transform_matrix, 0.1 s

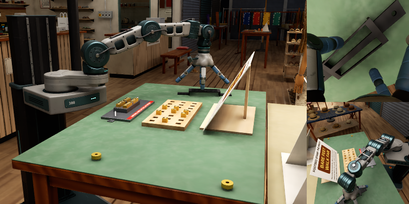R 415 590 53, -1 0 -100, -63 77 0, 76, tips 0 -47 158, 124 0 138, 0 47 157, -124 0 138. Base. Camera 1358 -717 400, -68 69 -27, 71 70 0
matrix: -0.773 -0.635 -0.008 0.415 -0.635 0.773 -0.001 0.590 0.007 0.004 -1.000 0.053; gripper: 0.076; thumb: 0.000 -0.047 0.158; index: 0.124 0.000 0.138; middle: 0.000 0.047 0.157; ring: -0.124 0.000 0.138
base: 0.000 0.000 0.000

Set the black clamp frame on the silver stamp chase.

matrix: -0.779 -0.627 0.002 0.426 -0.627 0.779 0.000 0.592 -0.002 -0.001 -1.000 0.053; gripper: 0.075; thumb: 0.000 -0.048 0.158
